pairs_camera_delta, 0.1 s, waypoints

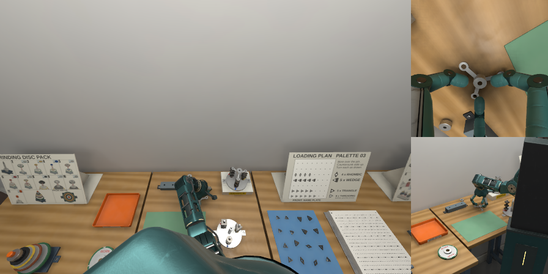R -33 347 862, 0 70 72, -87 35 -34, 41, tips 0 -29 136, 25 14 137, -25 14 136. Base. Head 50 46. Camera 1729, 0 -69 -72

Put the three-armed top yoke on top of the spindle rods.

position x=+1 y=+9 z=+10 rotation rx=+0.1 ry=+0.4 rz=+0.7 grip=-8 thumb thumb_x=+0 thumb_y=+5 thumb_z=+0 index index_x=-4 index_y=-3 index_z=+0 middle middle_x=+4 middle_y=-2 middle_z=+0 | base forward=+0 left=+0 turn_left=+0.0 | head pan=-0.9 tilt=+0.2
